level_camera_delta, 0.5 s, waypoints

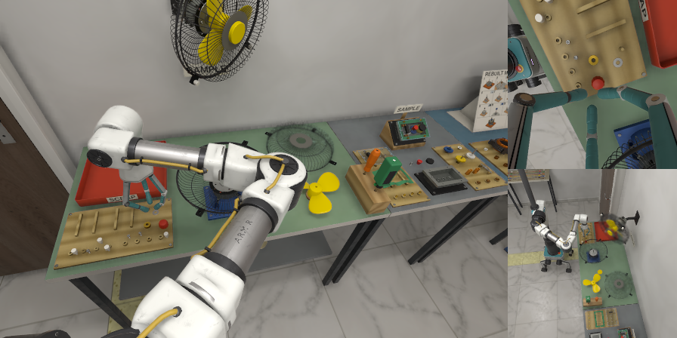R -272 666 472, 1 100 0, 61 0 80, 18, tips 0 -15 200, 13 7 199, -14 7 200. Base. Camera 1601, 4 72 69, 100 -6 0

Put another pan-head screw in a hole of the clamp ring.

R451575471500514501501t500501500i500500500m500500500 B500500500
